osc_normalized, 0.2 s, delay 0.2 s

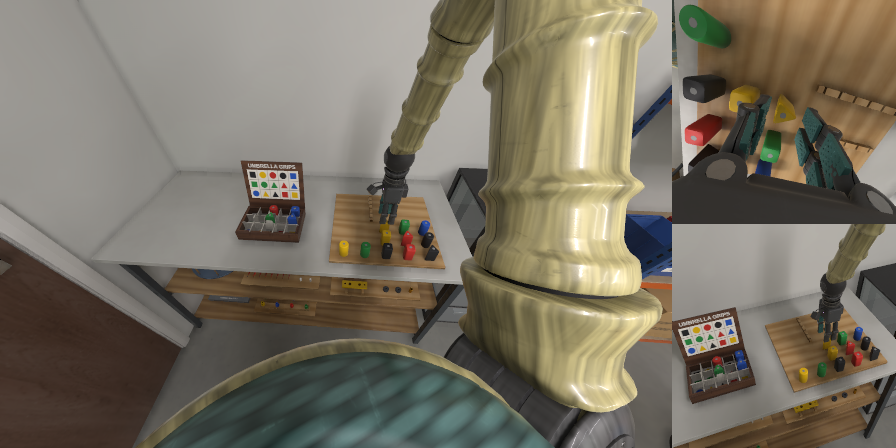R 593 -444 99, 0 0 -100, 88 -47 0, 44. Base. Head -24 46. Camera 124 -33 662, 64 -28 -72, -41 -91 0

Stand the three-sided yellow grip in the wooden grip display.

[0.000, -0.003, -0.028, 0.000, 0.000, 0.000, 0.29, 0.000, 0.000, 0.000, 0.000, 0.000]
